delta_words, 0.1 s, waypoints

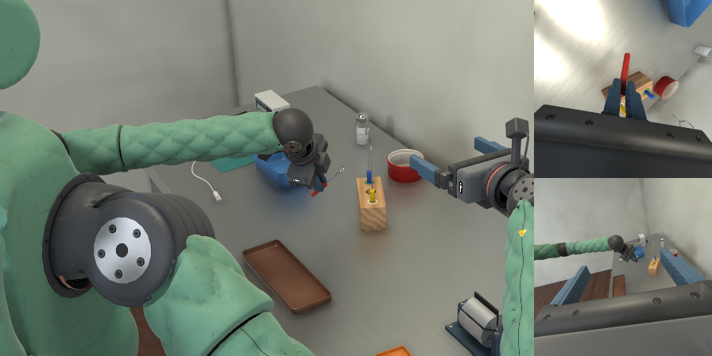R 227 671 1215, -43 7 90, 90 4 43, 110. L 32 970 1669, 24 86 45, 39 -51 77, 9. Camera 1090, -4 49 87, 100 8 0

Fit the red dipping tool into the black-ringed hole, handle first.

R right 0 tipaway 0 L right 23 up 17 away 15 tipnear 8 ccw 4 tipright 10 close 9
